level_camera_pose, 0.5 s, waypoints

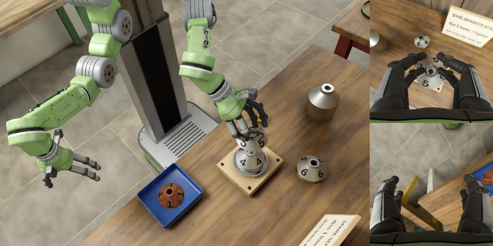R -454 785 387, 0 100 0, 100 0 9, 126, tips 18 -74 147, 18 74 147, -18 74 147, -18 -74 147. L 105 705 455, 58 76 -28, -44 0 -90, 19, tips 19 18 145, 18 -17 145, -18 -21 146, -18 21 146. Base. Camera 943, -11 81 57, 99 14 0
R387696347500600500600500509126t500500500i500500500m500500500r500500500 L526676364558576472456500410019t500500500i500500500m500500500r500500500 B500500500

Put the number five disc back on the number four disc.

L526693364558577472456500410018t500501500m500505498r500495498
